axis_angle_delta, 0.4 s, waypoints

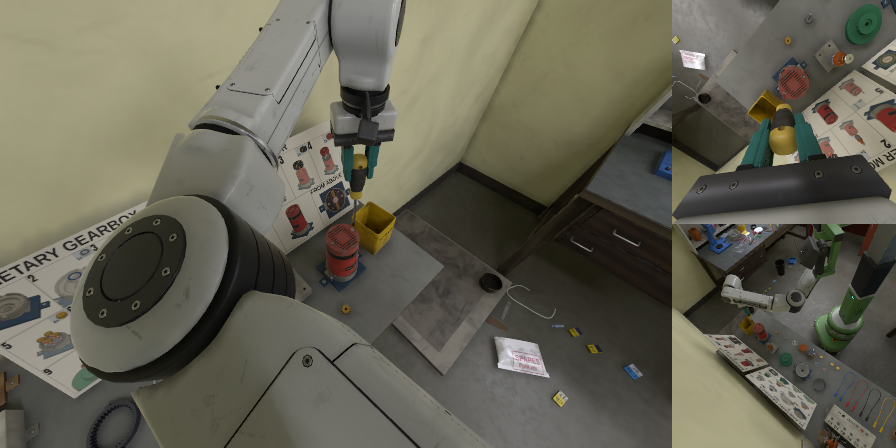R 872 109 352, 0 -1 -100, -6 100 -1, 31. Base. Head -6 52. Camera 517 187 651, 61 -6 -79, -10 -99 0

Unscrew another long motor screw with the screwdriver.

position: 0.0 0.1 0.0; rotation: 0.01 0.00 -1.00 54.6; gripper: 2.1
base: 0.0 0.0 0.0
